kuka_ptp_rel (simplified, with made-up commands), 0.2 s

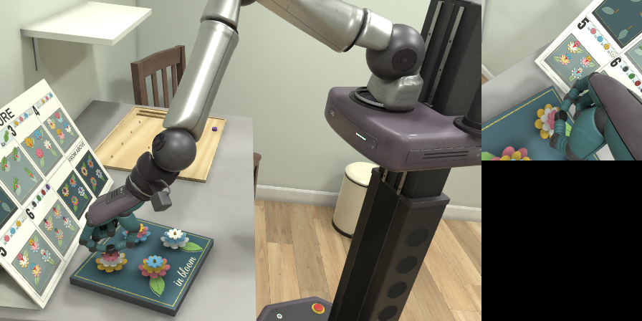R joints 16 72 36 89 57 -34 -73, 644 81 878, 0 0 -100, 100 -10 0, 5, tips 18 32 107, 19 60 108, 7 45 63, -10 42 56, -22 42 51. Torso joints 830. Base. Camera 660 720 1429, -33 -82 -48, -94 31 11

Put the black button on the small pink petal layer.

PTP_REL {A1 0.17, A2 -0.06, A3 -0.04, A4 0.08, A5 -0.10, A6 0.11, A7 0.01}
GRIP(0.0)
